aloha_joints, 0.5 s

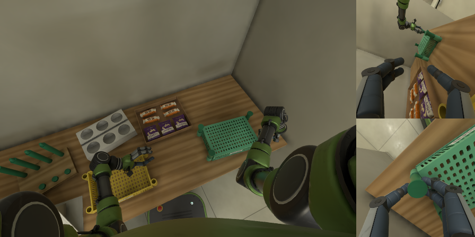R joints 40 12 78 -35 -80 -107, 404 -566 101, -2 7 -100, 36 93 6, 17, tips 0 -17 144, 12 19 146, -12 16 145. L joints 20 -12 88 46 -98 -90, 377 98 156, 23 -97 -4, -33 -4 -94, 48, tips 0 33 145, 12 -32 147, -12 -32 146. Torso joints 783. Base. Camera 99 -10 973, 50 -7 -86, -14 -99 0
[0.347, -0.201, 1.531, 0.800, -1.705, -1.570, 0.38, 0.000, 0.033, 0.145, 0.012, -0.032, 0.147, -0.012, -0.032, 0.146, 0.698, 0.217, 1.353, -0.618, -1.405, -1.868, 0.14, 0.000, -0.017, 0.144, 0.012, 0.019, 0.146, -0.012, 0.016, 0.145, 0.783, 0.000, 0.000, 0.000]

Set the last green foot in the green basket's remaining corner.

[0.346, -0.208, 1.556, 0.803, -1.718, -1.556, 0.38, 0.000, 0.034, 0.145, 0.012, -0.032, 0.147, -0.012, -0.032, 0.146, 0.717, 0.341, 1.174, -0.590, -1.783, -1.256, 0.15, 0.000, -0.018, 0.144, 0.012, 0.021, 0.146, -0.012, 0.017, 0.145, 0.783, 0.000, 0.000, 0.000]
